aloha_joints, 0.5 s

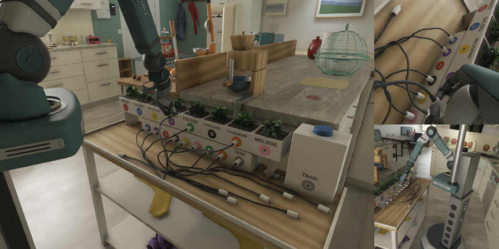R joints -32 36 120 0 -72, 482 229 167, 43 -41 -81, 0 89 -45, 1, tips 18 35 105, 18 58 108, 7 46 62. Torso joints 664. Base. Camera 143 -571 504, 40 83 -39, 90 -44 -1
[-0.553, 0.625, 2.094, 0.007, -1.250, 0.01, 0.018, 0.035, 0.105, 0.018, 0.058, 0.108, 0.007, 0.046, 0.062, 0.664, 0.000, 0.000, 0.000]

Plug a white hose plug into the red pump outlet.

[-0.723, 0.870, 1.864, 0.072, -1.349, 0.00, 0.022, 0.061, 0.087, 0.025, 0.031, 0.084, 0.007, 0.045, 0.061, 0.664, 0.000, 0.000, 0.000]
